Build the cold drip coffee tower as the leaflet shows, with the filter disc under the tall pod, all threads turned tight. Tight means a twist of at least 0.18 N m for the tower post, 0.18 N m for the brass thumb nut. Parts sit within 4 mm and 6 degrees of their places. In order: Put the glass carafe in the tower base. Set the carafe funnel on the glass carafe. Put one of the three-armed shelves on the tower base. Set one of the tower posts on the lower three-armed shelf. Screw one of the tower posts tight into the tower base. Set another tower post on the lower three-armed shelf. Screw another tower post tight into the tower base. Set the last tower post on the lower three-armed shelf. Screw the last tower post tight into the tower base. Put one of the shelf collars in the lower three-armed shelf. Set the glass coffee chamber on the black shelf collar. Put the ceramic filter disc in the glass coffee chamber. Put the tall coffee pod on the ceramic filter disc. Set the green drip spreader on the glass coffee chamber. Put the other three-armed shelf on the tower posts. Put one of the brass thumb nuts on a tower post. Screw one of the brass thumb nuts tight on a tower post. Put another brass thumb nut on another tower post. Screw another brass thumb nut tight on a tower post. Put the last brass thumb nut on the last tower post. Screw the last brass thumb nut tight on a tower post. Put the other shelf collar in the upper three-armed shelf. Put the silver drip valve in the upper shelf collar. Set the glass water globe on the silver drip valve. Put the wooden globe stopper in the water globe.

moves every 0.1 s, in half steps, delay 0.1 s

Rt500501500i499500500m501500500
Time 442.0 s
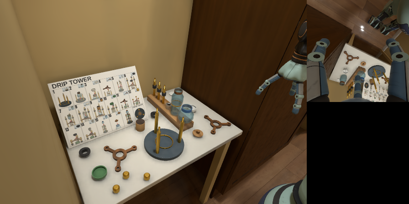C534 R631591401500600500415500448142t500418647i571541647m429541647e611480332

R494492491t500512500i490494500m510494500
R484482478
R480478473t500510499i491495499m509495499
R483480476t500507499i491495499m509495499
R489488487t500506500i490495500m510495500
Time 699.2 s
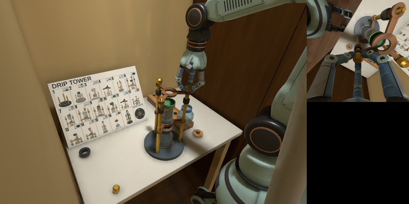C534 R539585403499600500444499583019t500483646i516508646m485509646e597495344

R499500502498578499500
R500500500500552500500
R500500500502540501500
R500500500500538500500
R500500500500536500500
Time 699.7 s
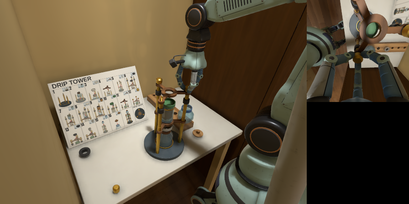C534 R539585403499600500501500600019t500483646i516508646m485509646e597495344

R500500500500536500500
R500500500500536500500
R499500502500536500500
R499500502500536500500i473489482
R500500500500536500500
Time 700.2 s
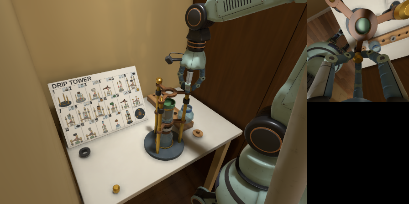C534 R539585403499600500535500594019t500483646i516507646m486510646e597495344

R500500500500536500500m522482484
R499500502500536500500
R499500502500528500500i471490483m521481484
R499500502500518500500
R499500502500514500500i471492483m521480484
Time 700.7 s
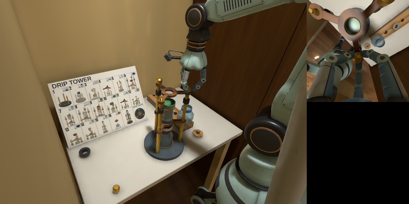C534 R539585403499600500561500579019t500483646i517506646m486511646e597495344

R500500500500498500500
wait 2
Ri470492482m520479484
hold
Rt500515492i477494488m516484489
Rt500505498i492498497m506494497
Rt500499500i501500500m499501500
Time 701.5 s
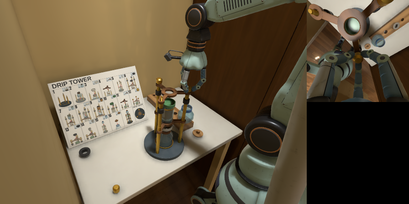C534 R539585403499600500561500580019t500483646i517507646m486510646e597495344

Rt500497500i502501500m497502500
R498496499500500500500t500495500i504503500m496502500
R495474494500494500500t500489500i508507500m490504500
R490454483500482500500t500491500i507507500m491503500
R476460458501458498500t500495500i504505500m494501500
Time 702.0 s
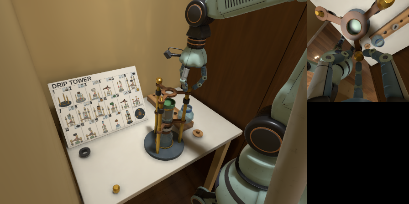C534 R538581402499600500558500582035t500474646i523511647m479514646e598495343

R461478435501434498500i501502500
R453500425500424500500
R449518419500422500500
R447536420500422500500
R445548422497424500500
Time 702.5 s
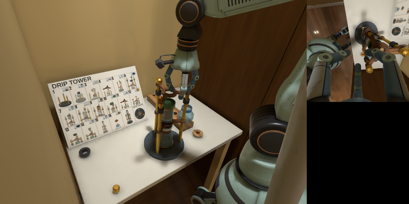C534 R527579383500600502497498600042t500471646i526515647m475514646e605496349

R440558425497428500500
R438564431499432502500
R437570440499432502500
R435574446497432500500
R435578453497430500500
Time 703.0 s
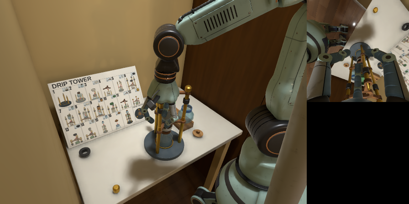C534 R510596365499600502435498576042t500471646i526515647m475514646e591495360

R434580458497428500500
R436580462499426502500
R435582463499424502500
R436584466497426500500
R436584469497428500500
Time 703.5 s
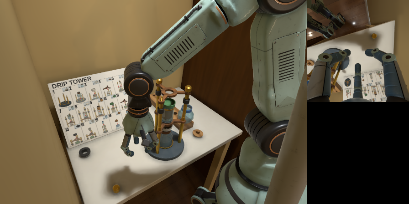C534 R492618353499600501401499517042t500471646i526515647m475514646e563500360

R438584470499428502500
R441586470499430502500
R445592473500436500500
R455592480500448500500
R474574489499470502500
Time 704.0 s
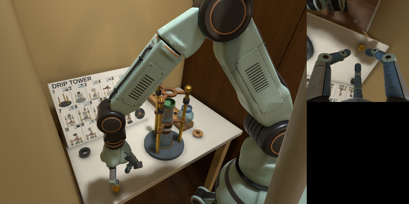C534 R476641345501600500411501455042t500471646i526515647m475514646e537514356

R492550497500488503500
R500528500
R500510500499500502500
hold
hold
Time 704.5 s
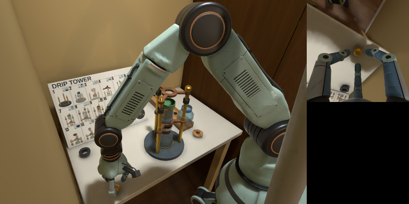C534 R474651344500600500415499447042t500471646i526515647m475514646e528521355

hold
R502520501t500504500i495497500m504498500
R503540500
R501540498t500504500m504498500
R500528500t500504500i495497500m504498500
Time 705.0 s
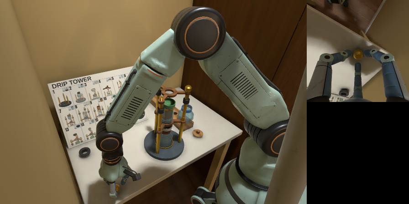C534 R474656344500600500415499447035t500474646i522512647m478513646e526524355

R500514500t500504500i495497500m504498500
Rt500504500i495497500m504498500
R500500500t500504500i495497499m504498500
Rt500504500i499500499m504497500
Rt500502500m499500500
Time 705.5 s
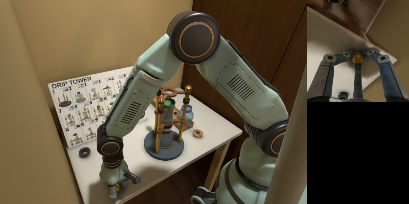C534 R474659344499600500415499447024t500480646i517509647m483510647e524526355

Rt500504498i493496497m506496497
Rt500507496i487492494m511494494
Rt500508496i487492494m512493494
R500494500i489493495
R502470504500496500500
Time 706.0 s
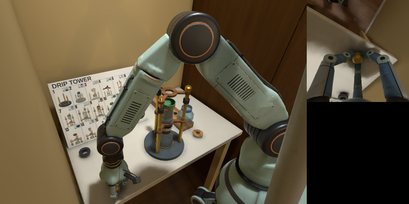C534 R474659344499600500415499447021t500481646i515509646m483509646e524526355

R507442507500490500500
R519416518500474500500
R528400530500456500500t500509496i488493493m513494493
R535400537501446498500t500510495i486492492m515493492
R537400541501440498500t500512495i485491492m516492492
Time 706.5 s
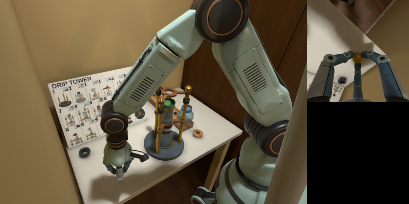C534 R479639349499600499431499428020t500481646i515508646m484509646e536515357

R539406542501438498500i485491492
R539404545501436498500
R541406546501434498500t500511495m516493492
R542406547501432498500
R542408547501432498500
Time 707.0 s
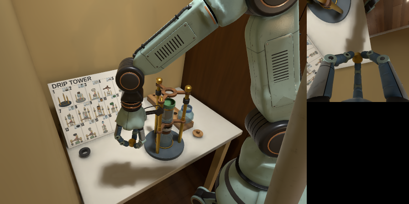C534 R490613361499600500484500401020t500481646i515508646m484509646e560502361

R542410547501432498500
R542412547501434498500
R542410547501432498500
R544414549501432498500
R546420550501432498500
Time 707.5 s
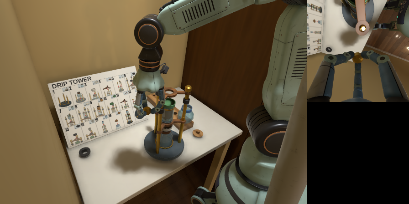C534 R502588374498600500547501411020t500481646i515508646m484509646e581496360

R546436553501432498500
R546462550501440498500
R529494535501462498500
R514518518501480498500
R505518506
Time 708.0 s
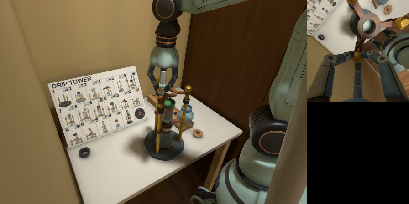C534 R512579386499600500584501445020t500481646i515508646m484509646e592495356

hold
hold
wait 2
R499502502
R500504503
R502506501
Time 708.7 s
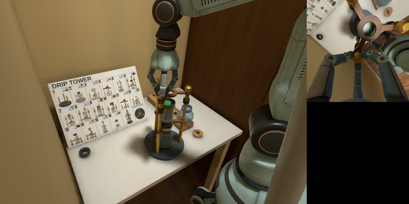C534 R513580386499600500584501446020t500481646i515508646m484509646e591495356

R502508501
R500508500
R500508500
R500510500
R500510500
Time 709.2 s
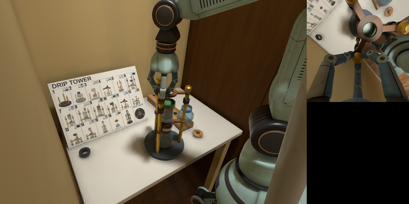C534 R513582387499600500584501446020t500481646i515508646m484509646e591495356

R500508500
R500508500
R502506501
hold
hold
R500504500500546500500
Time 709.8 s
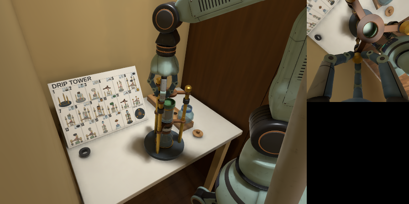C534 R513584386499600500584501446020t500482646i515508646m484509646e590495357

R500504500500594500500
R500502500500610500500
R500502500500610500500
R500504500498612499500
R500504500498612499500
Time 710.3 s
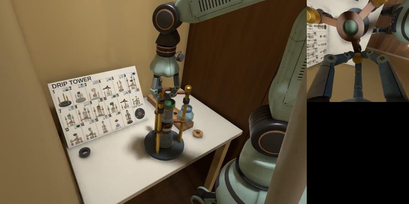C534 R513584386499600500523501403020t500482646i515508646m485511646e591495357

R500502500500612500500
R500502500500610500500
R500504500500612500500i484493492m515489492
R500502500500612500500
R500502500500612500500
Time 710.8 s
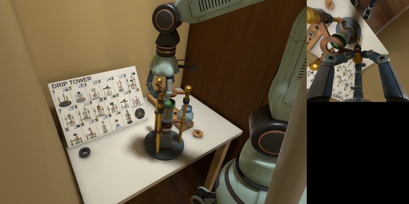C534 R513584386499600500428499431020t500482646i516507646m485511646e590495357

R500504500500610500500
R500504500500610500500
R500502500498612499500
R499502502498610499500
R499504502500610500500
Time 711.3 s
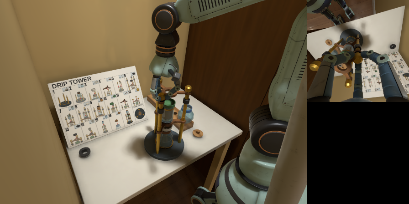C534 R513584386500600500405500530020t500482646i515508646m484510646e590495357

R500504500500610500500i484494492m514490492
R500502500500610500500
R499502502500610500500
R500504500500612500500
R500504500500612500500
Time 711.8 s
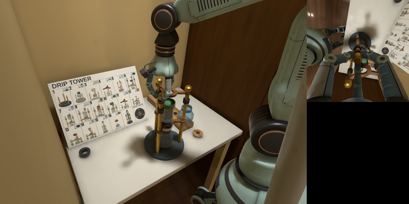C534 R512584386500600500477500597020t500481646i515509646m484509646e590495357

R500502503500610500500
R502502501500610500500
R500502500500610500500i485492492m516492491
R502502501500612500500
R502502501500612500500
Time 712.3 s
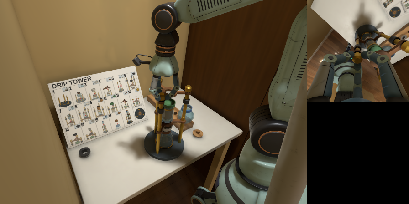C534 R513584387499600500580501560020t500481646i514509646m484509646e590495357

R500502500500612500500
R500502500500604500500
R500502500500564500500
R500502500500524500500
hold
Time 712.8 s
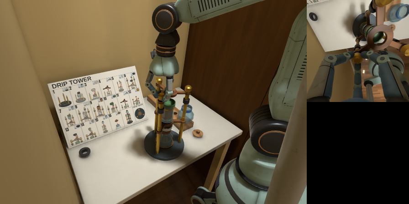C534 R513584387499600500599501484020t500481646i514509646m484509646e590495357

hold
R499504502500494500500t500509496i489494495m512494494
R499502502500488500500t500503499i496498499m504498499
R498500499500476500500t500499500i501500500m499500500
R498498499500460500500t500496500i503501500m498502500
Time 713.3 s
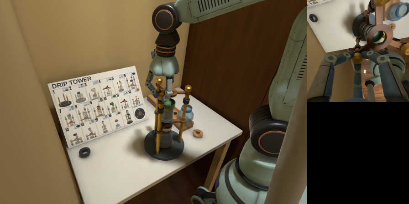C534 R513584387499600500599501486021t500481646i514509646m483509646e590495357

R498498499500428500500t500496500i504501500m498502500
R498498499500398500500
R498500499500386500500t500499500m499501500
R500500500500384500500i502501500m499501500
R500500500500386500500t500499501i502501500m499501500
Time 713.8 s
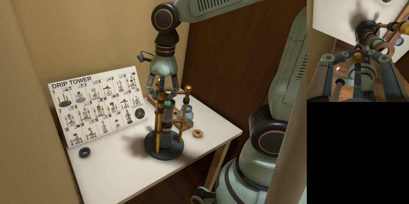C534 R512584386499600500583501556028t500477646i518511647m480511646e590495357

R500500500500386500500i502501500m499501500
R500500500500386500500m499501500
R500500500500384500500t500499500
R500500500500384500500
R500500500500384500500i501500500
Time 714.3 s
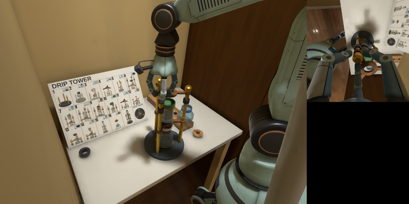C534 R512584386499600500488500599032t500476647i521512647m479512646e590495357

R500500500500384500500
R500500500500386500500
R500500500500386500500
R500500500500386500500
R500500500500384500500
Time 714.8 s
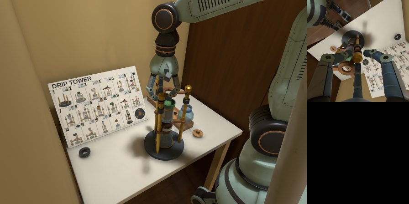C534 R512584386499600500403499523033t500475647i521512647m479512646e590495357

R500500500500386500500
R500500500501386498500
R500500500501386498500
R500500500500384500500
R500500500500386500500
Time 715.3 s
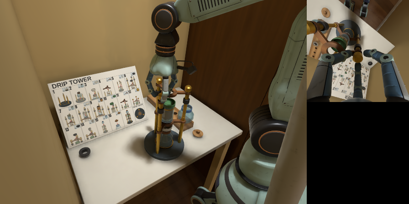C534 R512584386499600500427500431033t500475647i521512647m479512646e590495357

R500500500500384500500
R500500500500386500500
R500500500500384500500
R500500500500384500500
R500500500500384500500
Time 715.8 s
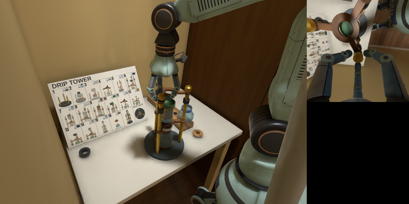C534 R512584386499600500527500404033t500475647i521512647m479512646e590495357

R500500500500392500500
R500500500500432500500
hold
hold
hold
